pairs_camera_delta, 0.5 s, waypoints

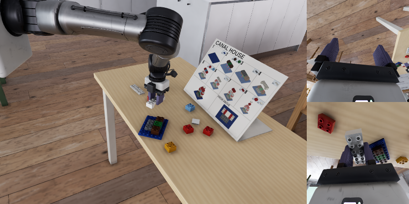R 11 -12 1039, -4 83 56, 79 37 -49, 31. L -722 -442 1201, 2 79 62, 100 -2 -1, 94. Base. Camera 640, 5 -83 -56

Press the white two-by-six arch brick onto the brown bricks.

R: position x=+8 y=+51 z=-75 rotation rx=+0.6 ry=-15.4 rz=-10.4 grip=-31 | L: position x=+0 y=+0 z=+0
